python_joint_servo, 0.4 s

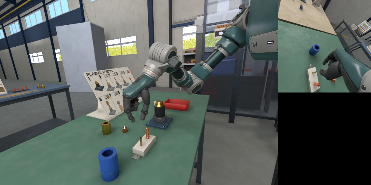R joints 40 5 -53 103 19 -88 31, 497 145 992, 0 1 -100, 86 51 0, 7, tips 15 31 124, 16 63 125, 6 44 74, -10 40 66, -22 39 60. Torso joints 797. Base. Camera 395 530 1176, 22 -94 -24, -97 -21 -6
arm.servo_j([0.694, 0.088, -0.932, 1.800, 0.329, -1.535, 0.542])
arm.gripper.move(0.007)
arm.move_thumb(0.015, 0.031, 0.124)
arm.move_index(0.016, 0.063, 0.125)
arm.move_middle(0.006, 0.044, 0.074)
arm.move_ring(-0.010, 0.040, 0.066)
arm.move_little(-0.022, 0.039, 0.060)
torso.move(0.797)
base.move(0.000, 0.000, 0.000)

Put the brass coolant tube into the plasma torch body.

arm.servo_j([0.708, 0.081, -0.924, 1.805, 0.338, -1.556, 0.542])
arm.gripper.move(0.008)
arm.move_thumb(0.015, 0.031, 0.125)
arm.move_index(0.015, 0.063, 0.126)
arm.move_middle(0.006, 0.044, 0.075)
arm.move_little(-0.021, 0.039, 0.060)
torso.move(0.757)
